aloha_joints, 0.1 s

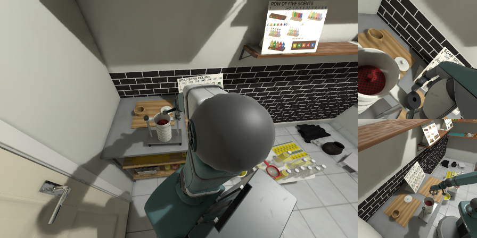R joints 32 -12 142 13 0, 388 -184 1065, 0 0 -100, 85 -52 0, 21, tips 7 22 125, 22 71 125, 6 45 69. Torso joints 649. Base. Head -39 49. Camera 0 123 1598, 51 -42 -75, -63 -77 0
[0.551, -0.208, 2.475, 0.227, 0.000, 0.22, 0.007, 0.022, 0.125, 0.022, 0.071, 0.125, 0.006, 0.045, 0.069, 0.649, 0.000, 0.000, 0.000, -0.688, 0.849]

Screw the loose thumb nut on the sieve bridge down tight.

[0.552, -0.208, 2.475, 0.227, 0.000, 0.09, -0.004, 0.032, 0.125, 0.033, 0.062, 0.125, 0.006, 0.045, 0.068, 0.649, 0.000, 0.000, 0.000, -0.687, 0.849]
